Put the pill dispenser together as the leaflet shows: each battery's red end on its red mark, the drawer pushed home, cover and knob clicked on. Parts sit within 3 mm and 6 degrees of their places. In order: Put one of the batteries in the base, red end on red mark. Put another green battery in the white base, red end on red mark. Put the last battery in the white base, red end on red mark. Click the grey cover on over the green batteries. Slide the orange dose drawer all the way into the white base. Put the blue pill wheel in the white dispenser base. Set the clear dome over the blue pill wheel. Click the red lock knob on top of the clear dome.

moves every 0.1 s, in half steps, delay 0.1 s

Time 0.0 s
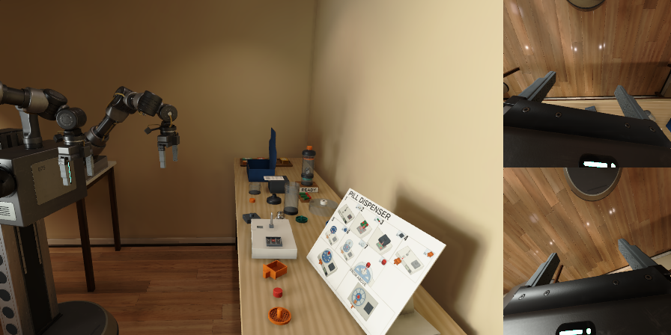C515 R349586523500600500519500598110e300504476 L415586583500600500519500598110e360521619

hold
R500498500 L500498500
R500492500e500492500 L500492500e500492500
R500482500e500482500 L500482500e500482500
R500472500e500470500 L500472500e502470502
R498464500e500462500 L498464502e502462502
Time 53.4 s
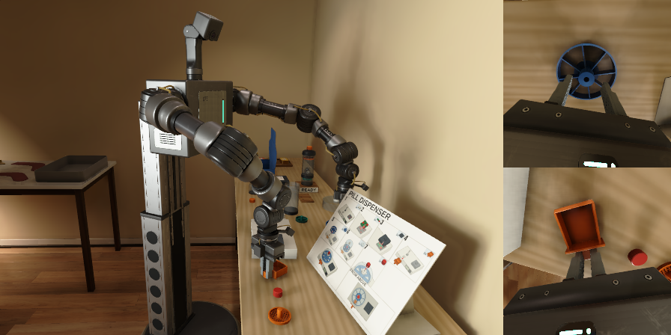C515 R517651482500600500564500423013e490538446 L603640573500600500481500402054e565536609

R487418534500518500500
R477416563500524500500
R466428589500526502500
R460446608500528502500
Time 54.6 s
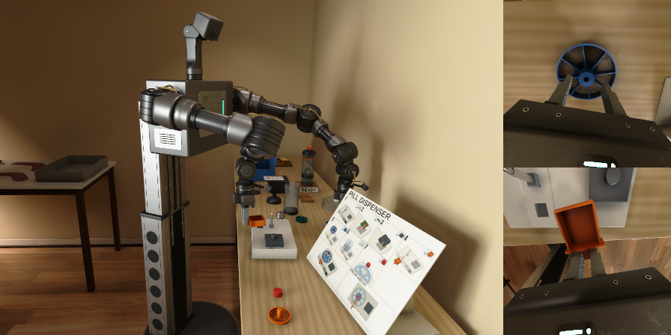C515 R495629537500600500519500402013e515535489 L603640573500600500481500402054e565536609

R463536593500524502500
R475542562500520500500
R487540534500514500500
R496528511502508500500
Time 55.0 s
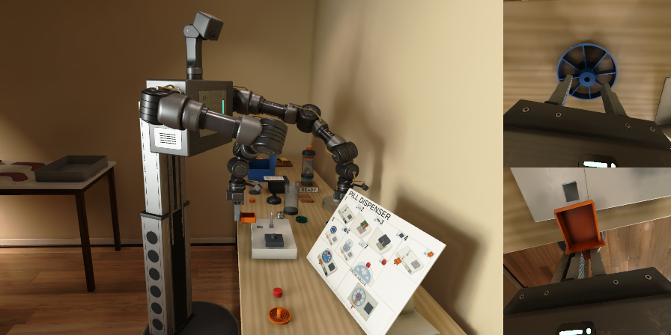C515 R489636553500600499504499400013e516543506 L603640573500600500481500402054e565536609

R498512502
hold
hold
hold
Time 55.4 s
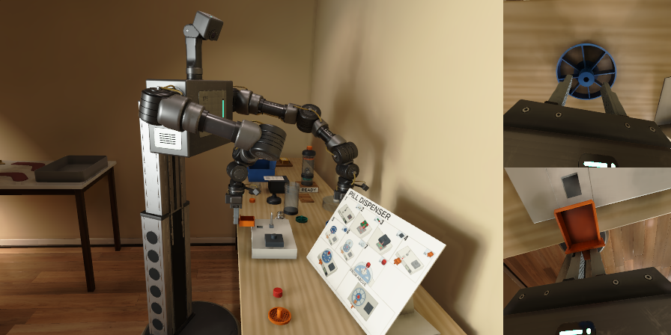C515 R488639554500600500502500400013e516545505 L603640573500600500481500402054e565536609

R482504498
R466512497498500498500
R467530500
R482544500
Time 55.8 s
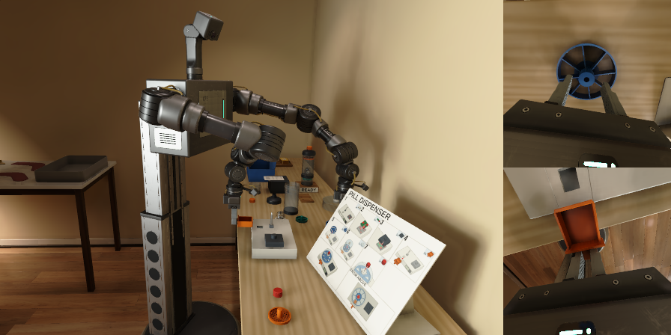C515 R484640553500600500502500400013e515548508 L603640573500600500481500402054e565536609

R494552501
R500548498e479548482
R504530499e482538480
R506514499e487526481
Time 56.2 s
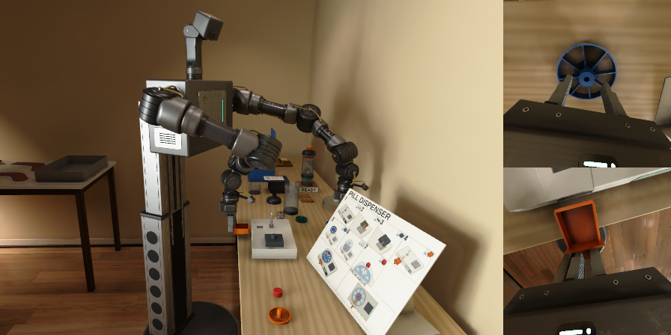C515 R483650553500600499502499400013e511557505 L603640573500600500481500402054e565536609

R510502500
R512500500
R518498502
R518500502
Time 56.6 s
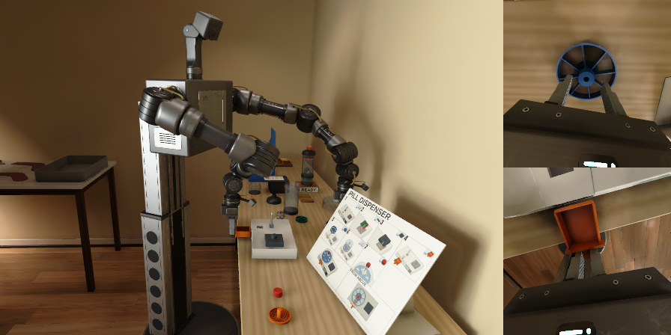C515 R485650553501600499502499400013e511558504 L603640573500600500481500402054e565536609

R512500500
R504500499
hold
hold
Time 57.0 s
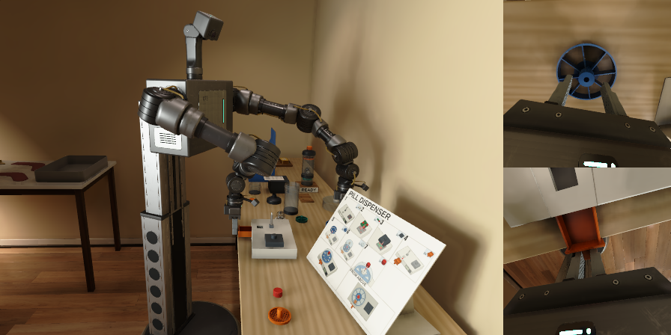C515 R487650553501600500502500400013e511557503 L603640573500600500481500402054e565536609

hold
R513500498
R527500499
R539498500
R543498500
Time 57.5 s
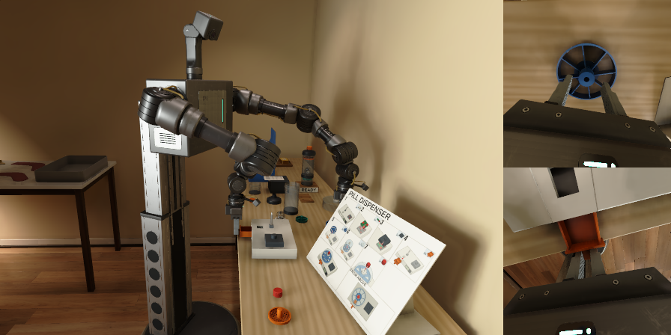C515 R491650553501600499502499400013e511556502 L603640573500600500481500402054e565536609

R541500500
R536500501
R529500500
R522500500
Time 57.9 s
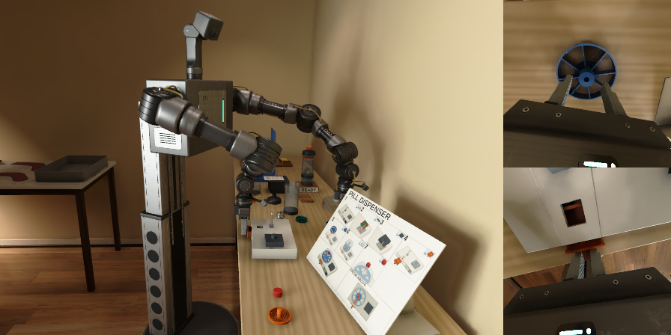C515 R498650554500600499502499400013e512554501 L603640573500600500481500402054e565536609

R512500500
hold
hold
hold
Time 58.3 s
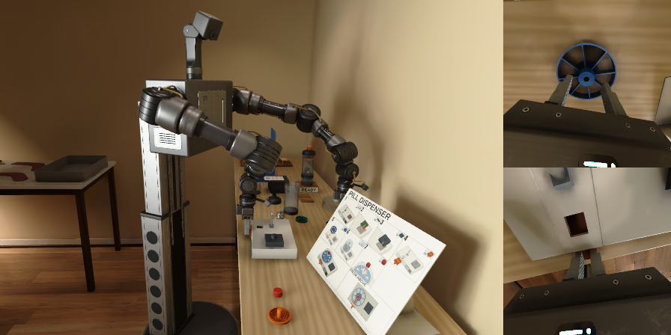C515 R500650554500600499501499400013e512554501 L603640573500600500481500402054e565536609

R504500501500498500510
hold
hold
hold
R500496500 L500502500500498500496
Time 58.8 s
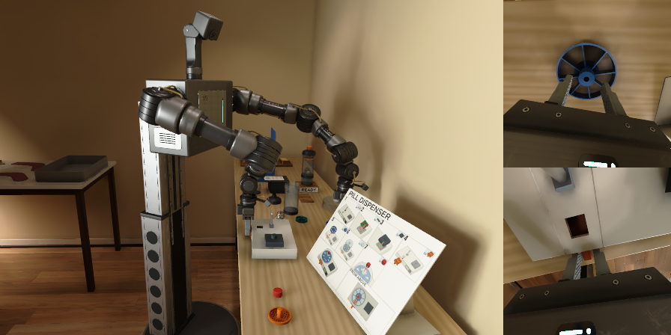C515 R501650554500600499502499400023e512554501 L603640573500600500481500402054e565536609

R498476500 L498516500
R499452496500500500504 L498530502500500500492
R504424482 L498540502
R509406465500500500505 L498536500
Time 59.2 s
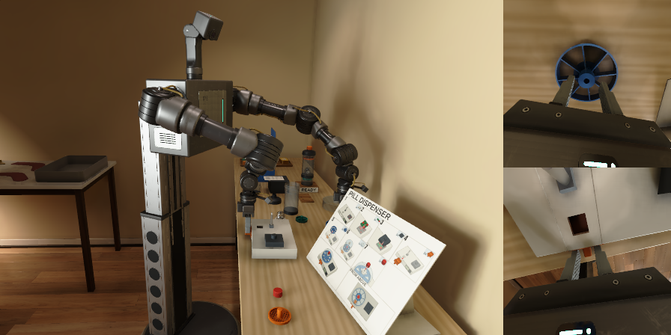C515 R501644553500600500502500400027e514548499 L603644573500600500481500402046e564540607

R515410434500498500500e515398438 L498526500
R522426402500498500505e501394413 L500512500500500500479
R529454377500498500500e480418386 L500502500
R531478367500498500504
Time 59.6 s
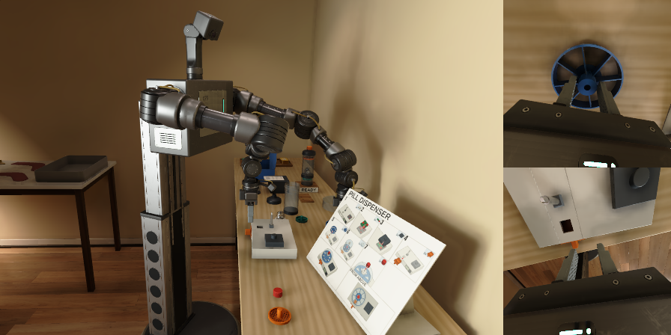C515 R504628539501600500503500400037e515530484 L603648574500600500481500402032e563543606

R531502364
R531514364500498502505
R531524365 L500500500500500500490
R531528367500498500504
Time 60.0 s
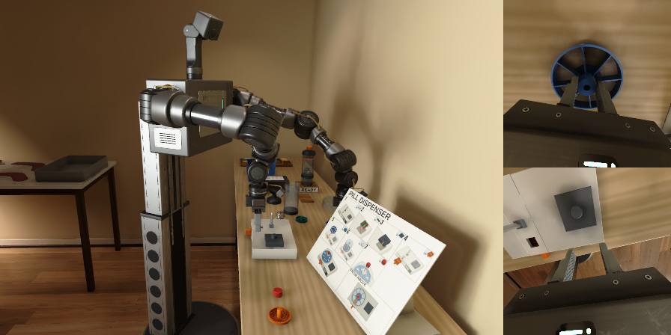C515 R511629513500600500504500400046e503527459 L603648573500600500481500402032e563543606

R531532367
R531534367500498498500e438498431 L498496500
R531534367500498500500e442502442 L498478500
R532532370e443520450 L494458499500498500500
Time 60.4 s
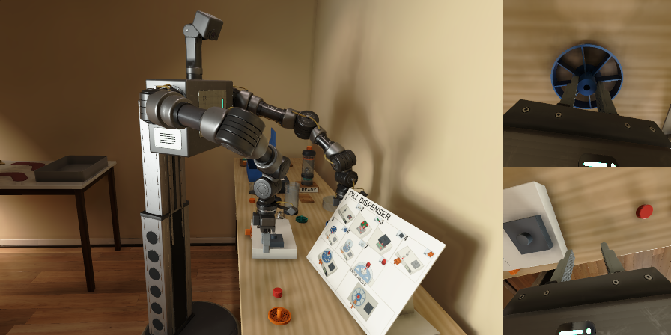C515 R517635487500600500505500400050e491528445 L603648573500600500481500402032e563542607

R529532377500498500500e447528459 L476432495500496500500
R524534391e464524474 L449420490500494502500
R518534420498498498500 L420420482500492500500
R512530449 L398432480500490500500
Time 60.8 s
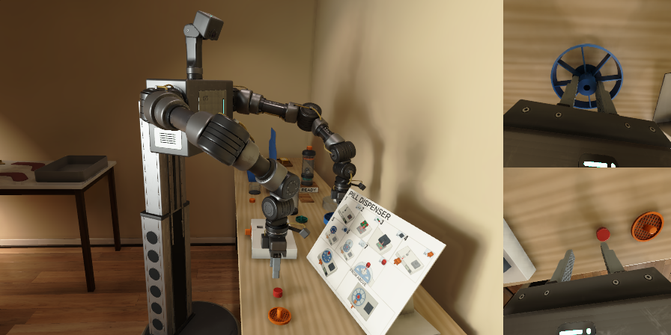C515 R523642464500600501506501400050e484532439 L597635572500600500484500401032e568530615

R505518476 L385444475500490502500
L379452474500490502500
L373462470500490502500
L373468470500490502500
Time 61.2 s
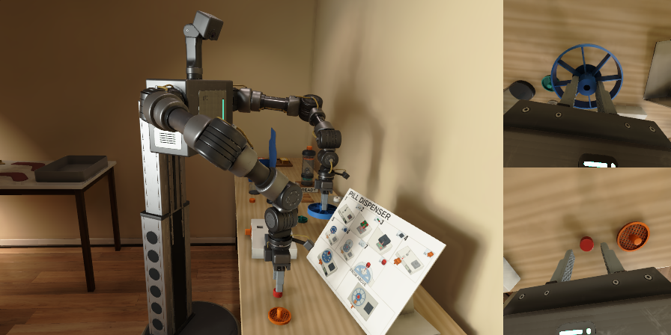C515 R524645459500600500507500400050e483534439 L575624566501600500491500400032e569524619

L371470470502490502500
L371472470502490502500
L371474470500490500500e486486436
L373476470500490500500e481472423
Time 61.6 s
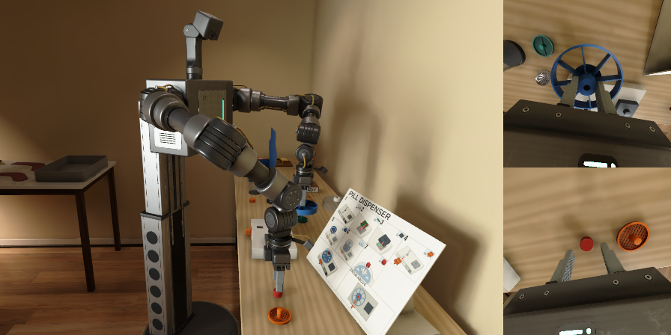C515 R524645459501600500507500400050e483534439 L550618560500600500498500400032e567523611

L383484474502490500500e476478418
R500500500 L396496477502490502500e473500423
L426512483
L455522491500496502500
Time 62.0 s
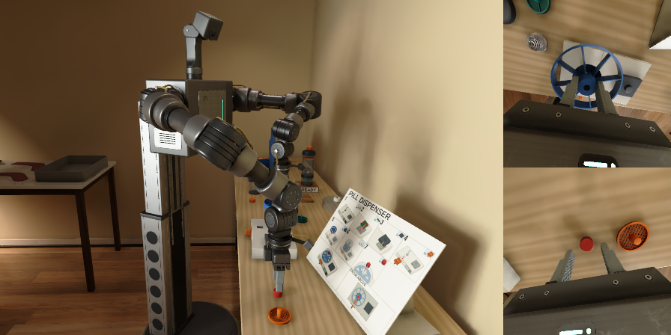C515 R524645459501600500507500400050e483534439 L528616555500600500504500400032e563522596

L480518496
hold
hold
hold
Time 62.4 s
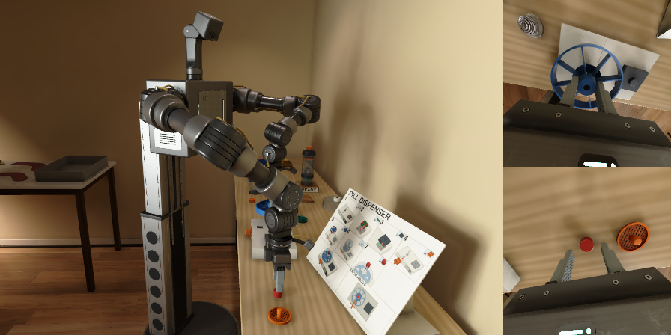C515 R525645460501600500507500400050e483534439 L525619554500600500505500400032e562524594

L502516500
L504536501
L504554501
L502558500
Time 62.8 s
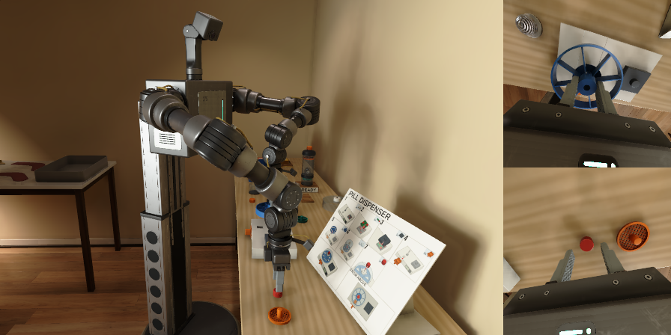C515 R524645459501600500507500400050e483534439 L525624554500600500505500400032e561529595

L500552500
L500540500
L498530500
L500522500
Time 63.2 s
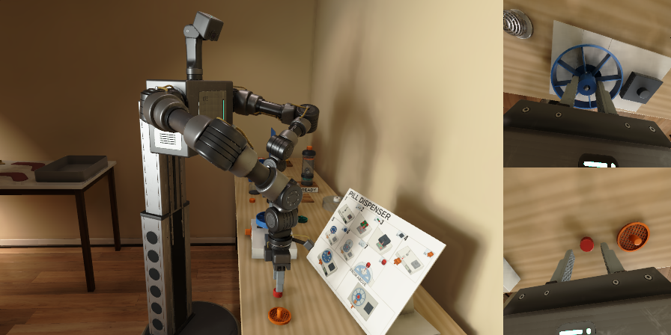C515 R524645459501600500507500400050e483534439 L525633554500600500505500400032e560536595

hold
hold
hold
L500502500500506500500
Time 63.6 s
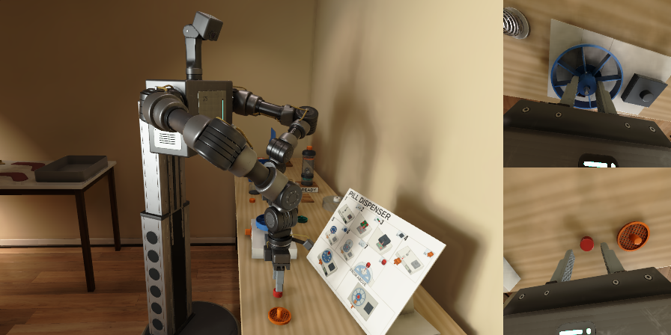C515 R524645460501600500507500400050e483534439 L525635554500600500505500400032e560537595

L500498500500516500500
L500498500500536500500
L500498500498554500500e499484494
L500498500498566500500
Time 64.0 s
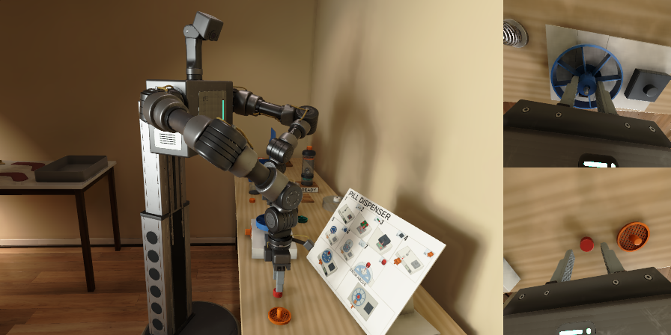C515 R525645459501600500507500400050e483534439 L525635554500600500484500401032e560536594

L500498500500570500500
L500498500500568500500
L500500500500560500500
L500504500500544500500
